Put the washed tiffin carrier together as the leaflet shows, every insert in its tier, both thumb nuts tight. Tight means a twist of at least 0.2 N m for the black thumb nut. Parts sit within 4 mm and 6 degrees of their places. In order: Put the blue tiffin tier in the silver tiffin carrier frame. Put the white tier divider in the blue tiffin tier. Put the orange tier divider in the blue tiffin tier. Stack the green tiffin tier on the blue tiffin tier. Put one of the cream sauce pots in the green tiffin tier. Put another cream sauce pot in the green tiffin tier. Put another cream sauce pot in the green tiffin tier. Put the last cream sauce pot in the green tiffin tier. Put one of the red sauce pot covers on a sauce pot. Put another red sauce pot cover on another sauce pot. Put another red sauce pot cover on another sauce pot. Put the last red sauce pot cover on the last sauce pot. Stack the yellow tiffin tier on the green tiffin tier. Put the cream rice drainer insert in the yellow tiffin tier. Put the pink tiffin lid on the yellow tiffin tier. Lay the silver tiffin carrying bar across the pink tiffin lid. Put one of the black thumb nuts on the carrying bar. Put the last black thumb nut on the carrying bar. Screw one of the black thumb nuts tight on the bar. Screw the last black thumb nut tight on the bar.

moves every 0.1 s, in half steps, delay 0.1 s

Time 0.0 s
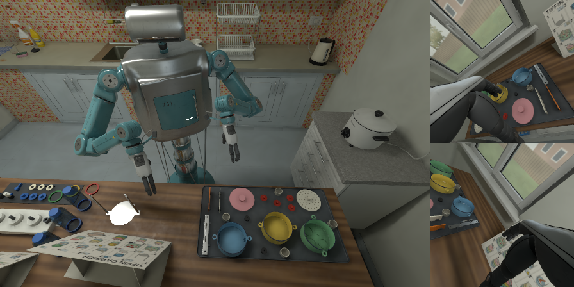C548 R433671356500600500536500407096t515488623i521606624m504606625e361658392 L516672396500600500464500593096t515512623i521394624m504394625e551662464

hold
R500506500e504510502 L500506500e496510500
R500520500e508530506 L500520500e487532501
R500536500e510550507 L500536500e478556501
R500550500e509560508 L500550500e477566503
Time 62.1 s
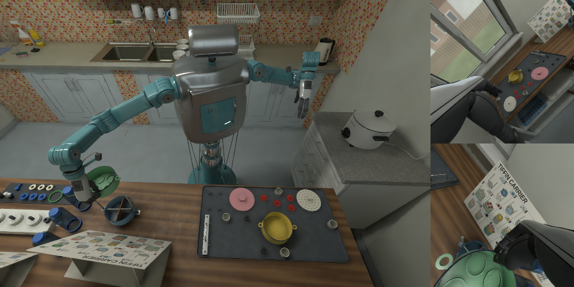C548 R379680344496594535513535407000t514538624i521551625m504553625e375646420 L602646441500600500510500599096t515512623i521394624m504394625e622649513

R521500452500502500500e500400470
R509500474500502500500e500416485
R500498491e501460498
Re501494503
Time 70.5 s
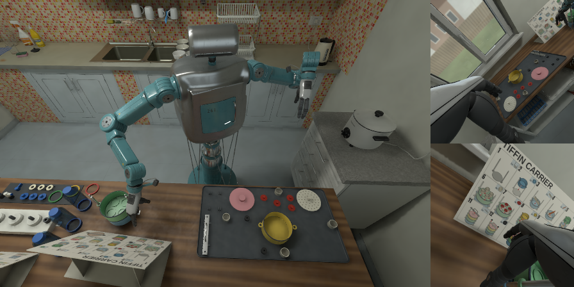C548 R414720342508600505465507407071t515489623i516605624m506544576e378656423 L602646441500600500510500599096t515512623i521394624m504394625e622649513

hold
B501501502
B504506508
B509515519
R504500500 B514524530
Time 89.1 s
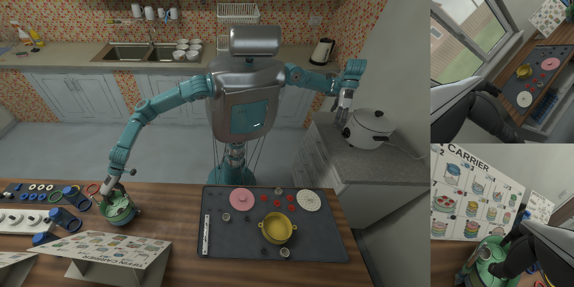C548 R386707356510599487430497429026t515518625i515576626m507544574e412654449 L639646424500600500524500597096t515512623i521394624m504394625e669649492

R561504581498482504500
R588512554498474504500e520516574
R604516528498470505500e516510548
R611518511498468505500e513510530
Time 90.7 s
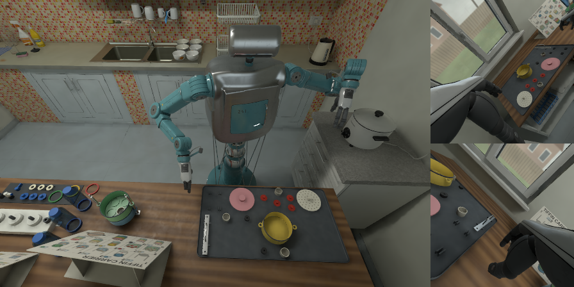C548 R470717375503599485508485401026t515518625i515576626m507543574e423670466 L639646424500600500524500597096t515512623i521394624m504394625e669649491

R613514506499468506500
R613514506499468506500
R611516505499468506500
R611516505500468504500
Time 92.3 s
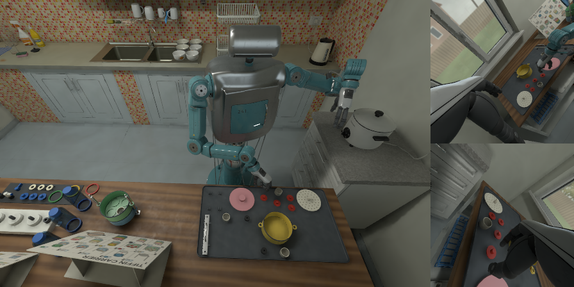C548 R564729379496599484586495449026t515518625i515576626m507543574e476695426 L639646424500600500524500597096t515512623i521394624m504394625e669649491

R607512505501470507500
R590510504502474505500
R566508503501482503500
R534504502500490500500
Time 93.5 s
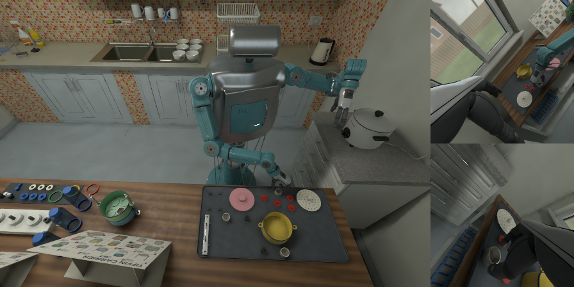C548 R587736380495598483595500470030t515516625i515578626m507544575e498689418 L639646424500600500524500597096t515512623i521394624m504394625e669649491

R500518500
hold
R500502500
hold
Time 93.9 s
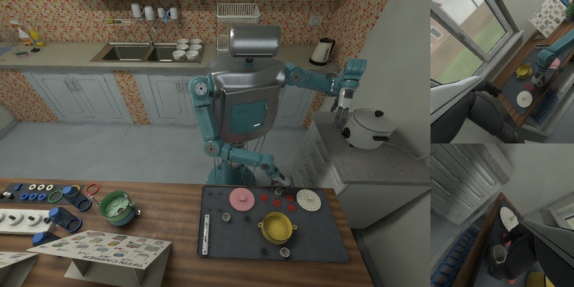C548 R587739380495598483595500470031t515515625i515578625m507544575e499690419 L639646424500600500524500597096t515512623i521394624m504394625e669649491

hold
Rt500506500i500495500
hold
Rt500506500i500495500
Rt500505500i500494500
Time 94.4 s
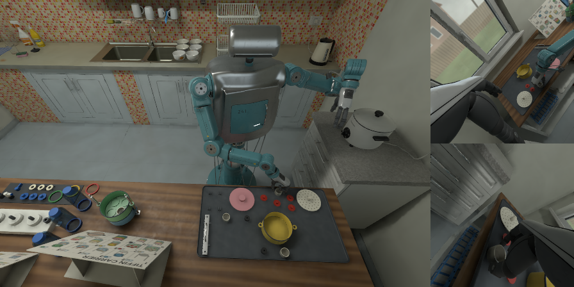C548 R587740380495598483595500470023t515521625i515574626m507544575e499690419 L639646424500600500524500597096t515512623i521394624m504394625e669649491

Rt500504500i500494500
Rt500504500i500494500
Rt500504499i501496499m500500499
Rt500508498i501492498m500500497
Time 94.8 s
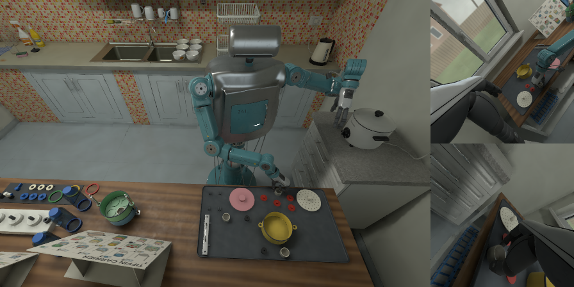C548 R587740380495598483595500470019t515523625i515570626m507544574e499690419 L639646424500600500524500597096t515512623i521394624m504394625e669649491

Rt501512497i502489497
Rm500500497
R498486499t501513497i501488497m500500497
R496462500m500500497
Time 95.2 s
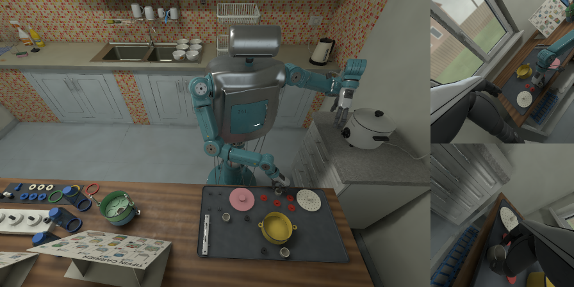C548 R587739380495598483595500470017t515524624i516569625m507544571e499690419 L639646424500600500524500597096t515512623i521394624m504394625e669649491

R474448500502506501500m500500497
R439450500503516499500
R410462500503524497500m500500497
R396474503502528496500
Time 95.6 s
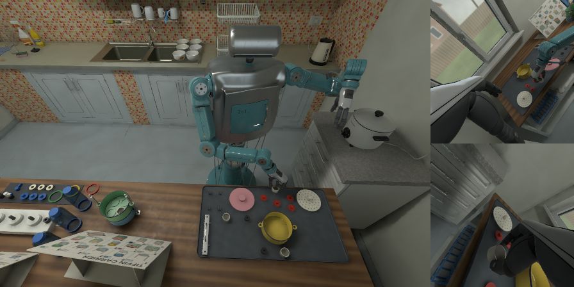C548 R579730380495599485593499463017t515524624i515569625m507544568e493691419 L640646424500600500524500597096t515512623i521394624m504394625e669649491

R392482503503528499500m500500497e412514527
R390484502503528499500e412508527
R389484499503530499500
R388486501503530499500m500501498
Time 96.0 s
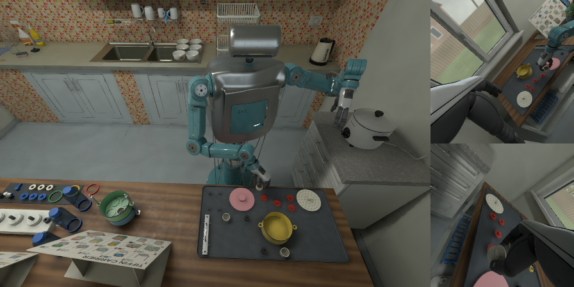C548 R556725381494599487584498445017t515524624i515569625m507544564e475694425 L639646424500600500524500597096t515512623i521394624m504394625e669649491

R390486502503528499500
R390484502503528499500
R391484500503530499500
R393484501502530501500
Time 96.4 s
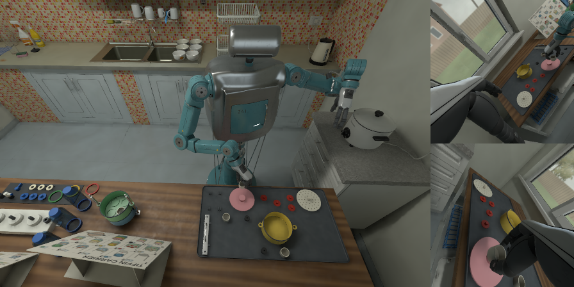C548 R533722381493599491570498429018t515524624i515569625m507545563e458693432 L639646424500600500524500597096t515512623i521394624m504394625e669649491

R392486503502528501500
R390484502502528501500
R391484500502530501500
R391484500502530501500
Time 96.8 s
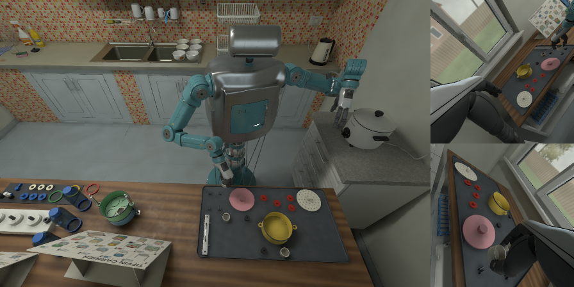C548 R507718381492599494551499414018t515524624i515569625m507545563e437685443 L639646424500600500524500597096t515512623i521394624m504394625e669649491

R392484503502528501500
R392484503502528501500
R391484500502530501500
R391484500501530503500
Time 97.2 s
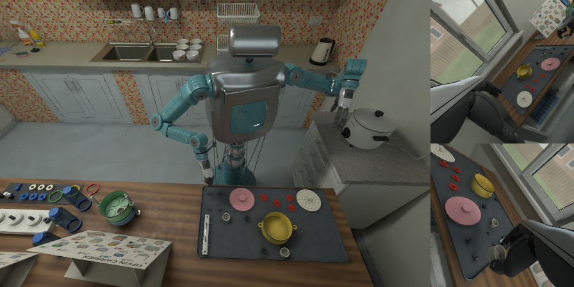C548 R484715382491600497532500405018t515524624i515569625m507545563e423673452 L639646424500600500524500597096t515512623i521394624m504394625e669649491

R391484500501528503500
R390484502501528503500
R390484502501530503500
R390484502501530503500
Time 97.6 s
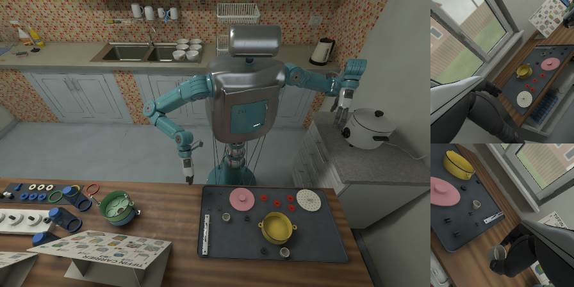C548 R464712382490600500515501401018t515524624i515569625m507545563e418664460 L639646424500600500524500597096t515512623i521394624m504394625e669649491

R389484499501530503500e496476549
R389484499500528504500e498478540
R390484502500528504500e502484536
R390482502501530503500e512506532
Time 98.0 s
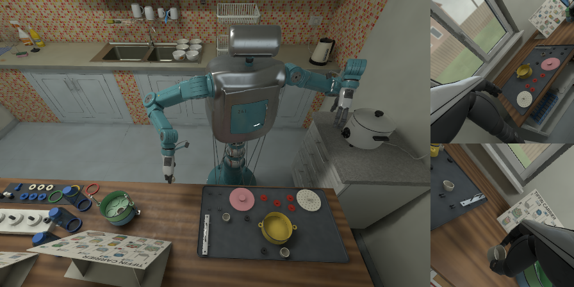C548 R441708383489599502494502400018t515524624i515569625m507545563e416658471 L639646424500600500524500597096t515512623i521394624m504394625e669649491

R390482502501530503500e516518522
R391484500500528504500
R391486500500528504500
R390484502500530504500
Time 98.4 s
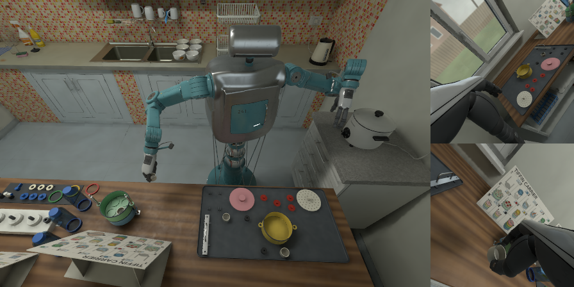C548 R415704383488599506471502404018t515524624i515569625m507545563e419660476 L639646424500600500524500597096t515512623i521394624m504394625e669649491

R392484503500530504500
R393484501500528504500
R392484498500528504500
R391482494499528506500e482482470
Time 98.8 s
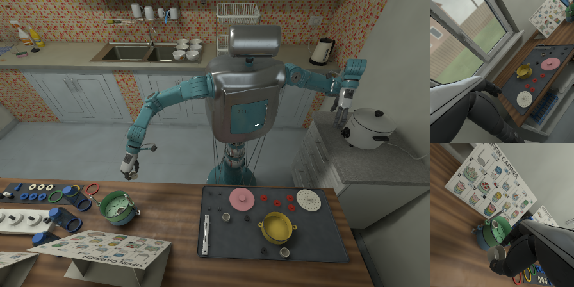C548 R392701383488599508451501413018t515524624i515569625m507545563e417659473 L639646424500600500524500597096t515512623i521394624m504394625e669649491

R399484477499526506500
R412486451500524504500
R439496425501516503500
R470510404501508503500
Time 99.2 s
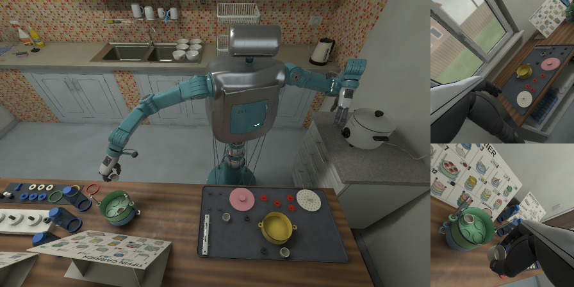C548 R375699377487599511438501421018t515524624i515569625m507545563e413655464 L639646424500600500524500597096t515512623i521394624m504394625e669649491

R492532409
R500560435
R503576464e502494460
R502570486
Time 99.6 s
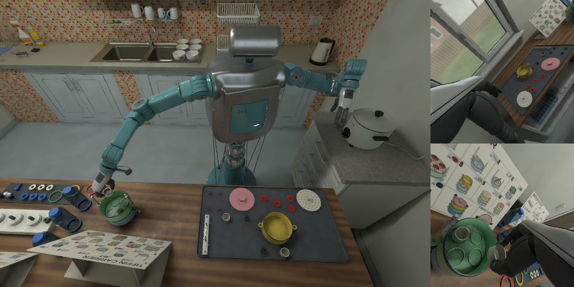C548 R372707361487598512436501423018t515524624i515569625m507545563e411650446 L639646424500600500524500597096t515512623i521394624m504394625e669649491

R502558496
R503552499
R503540499
hold
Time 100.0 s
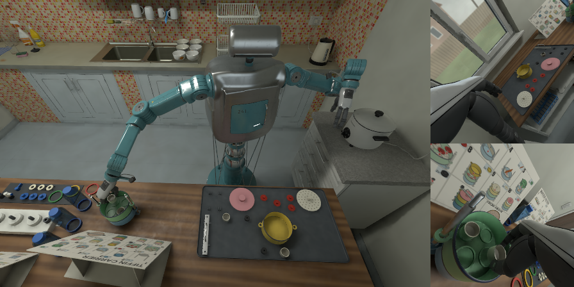C548 R373719360486598511437500423018t515524624i515569625m507545563e412652442 L639646424500600500524500597096t515512623i521394624m504394625e669649491

R500504500
hold
hold
R500506500
R500514500500500496500
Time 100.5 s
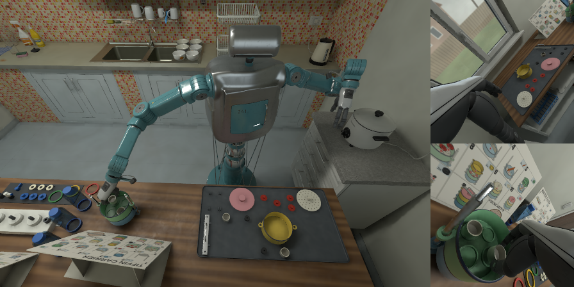C548 R373721360486598511437500423018t515524624i515569625m507545563e413653441 L639646424500600500524500597096t515512623i521394624m504394625e669649491

R498516499
R498514499500500496500
R500514500
R500512500
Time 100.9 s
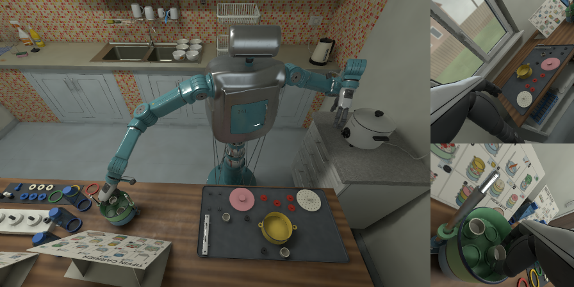C548 R373724360489599511437502422018t515524624i515569625m507545563e414655440 L639646424500600500524500597096t515512623i521394624m504394625e669649491

R500508500
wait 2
Rt501509498i501491498
Rt500503500i500497500
Rt500499500i500501500
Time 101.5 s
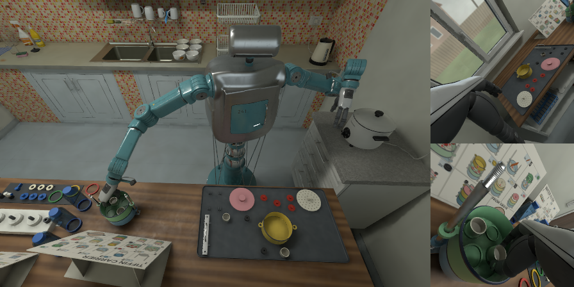C548 R373725360489599511437502422018t515524624i515569625m507545563e414655440 L639646424500600500524500597096t515512623i521394624m504394625e669649491

Rt500499500i500501500
Rt500499500i500502500
Rt500498500i500502500
Rt500496500i500504500
Ri500503500
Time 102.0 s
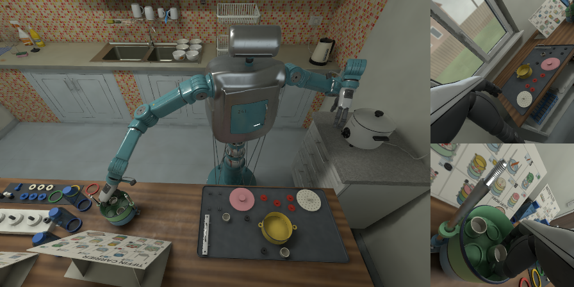C548 R373725360489599511437502423022t515521624i514573625m507545563e414656440 L639646424500600500524500597096t515512623i521394624m504394625e669649491

Rm500499505
Ri501501500m500498507
R500496500m500498507
R500476500m500500506
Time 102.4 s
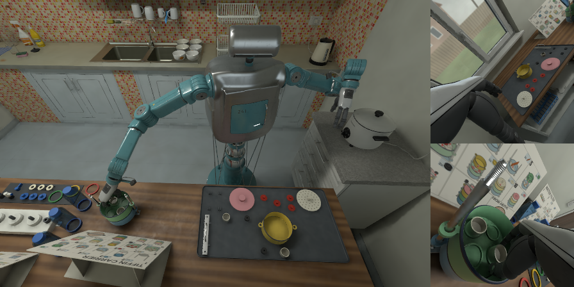C548 R373725360489599511437502423026t515518624i515575625m507543569e414655440 L639646424500600500524500597096t515512623i521394624m504394625e669649491

R500452500m500501505
R500424500
R503406499
R511400490500496500500
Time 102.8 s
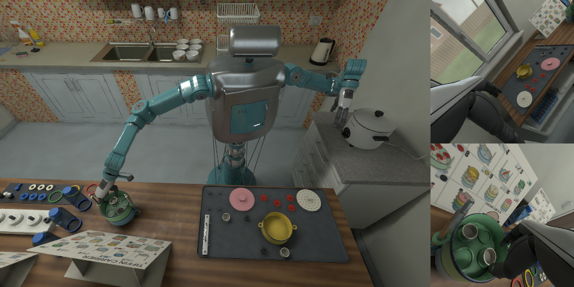C548 R373713360489599511437502423026t515518624i515575625m507543574e412651442 L639646424500600500524500597096t515512623i521394624m504394625e669649491

R524410475501488498500
R544446454499478497500
R561486435499468497500e497466462
R568510429496466498500e498456455
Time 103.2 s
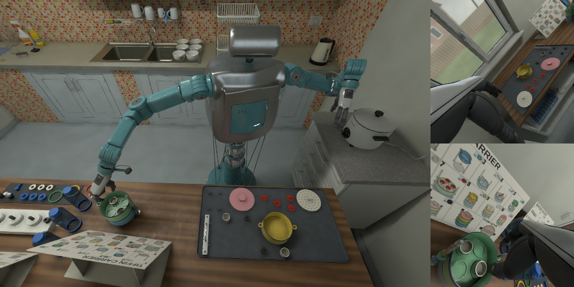C548 R379699353489599509446502416026t515518624i515576625m507544574e410646442 L639646424500600500524500597096t515512623i521394624m504394625e669649491

R564516434496468498500e501456452
R556518442497470497500e508484456
R549516447497474497500e515518461
R548516449496474498500e523550468
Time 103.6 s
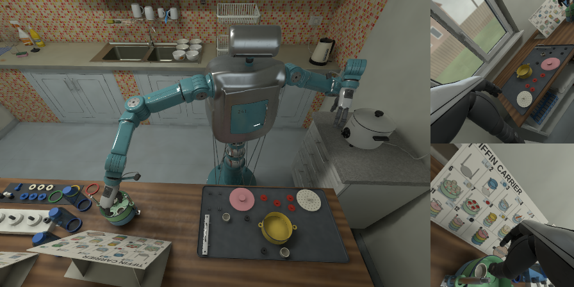C548 R393702338489599505469501405026t515518624i515576625m507544574e411640430 L639646424500600500524500597096t515512623i521394624m504394625e669649491

R556518446496472498500e530562467
R569518443496466500500e535560461
R579520445497464501500e537548461
R584520454497462501500
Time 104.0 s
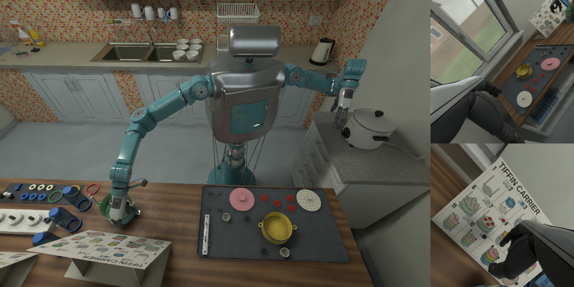C548 R405706328489599501488499401026t515518624i515576625m507544574e416649425 L639646424500600500524500597096t515512623i521394624m504394625e669649491

R585520465496462500500
R586522474496462500500
R589522482497462501500
R591522487497462503500
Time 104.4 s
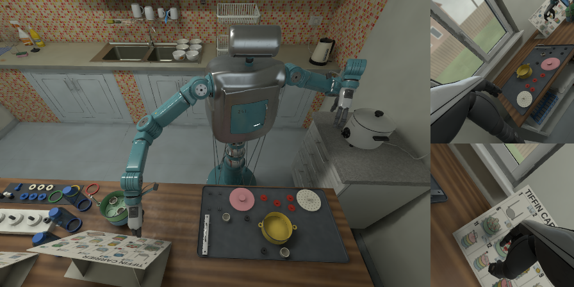C548 R423710321488599495516497401026t515518624i515576625m507544574e422656419 L639646424500600500524500597096t515512623i521394624m504394625e669649491

R593520493497464503500
R593522497497464503500
R595522502497462503500
R595522507497462503500
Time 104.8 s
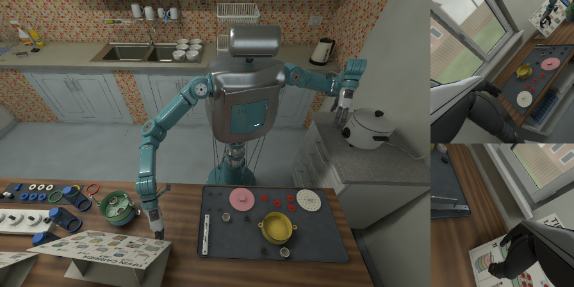C548 R442715320488599490541496409026t515518624i515576625m507544574e427661416 L639646424500600500524500597096t515512623i521394624m504394625e669649491

R596520511498462504500
R598522515498462505500
R599522517498464505500
R600522520498464505500
